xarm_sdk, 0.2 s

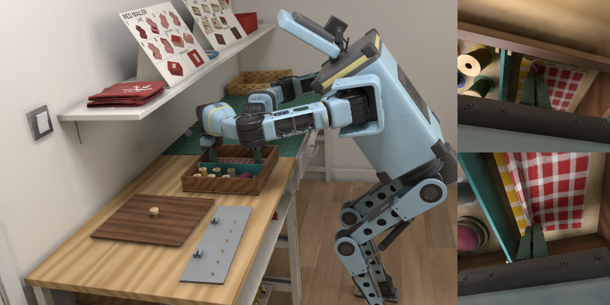R 437 174 39, 1 1 -100, -1 -100 -1, 2. L 620 174 38, 0 -1 -100, -1 -100 1, 2. Base. Camera -29 1740 749, 32 -87 -37, -95 -30 -11
right.set_servo_cartesian([437.2, 173.6, 39.2, -179.5, -0.6, -0.4])
right.set_gripper_position(12)
left.set_servo_cartesian([620.2, 173.9, 37.9, 179.6, -0.1, -0.5])
left.set_gripper_position(14)
base.move(0.0, 0.0, 0.0)

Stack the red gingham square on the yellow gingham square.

right.set_servo_cartesian([437.4, 174.2, 39.1, -179.6, 0.0, -0.4])
right.set_gripper_position(128)
left.set_servo_cartesian([621.1, 174.4, 38.9, 179.7, -0.2, -0.5])
left.set_gripper_position(129)
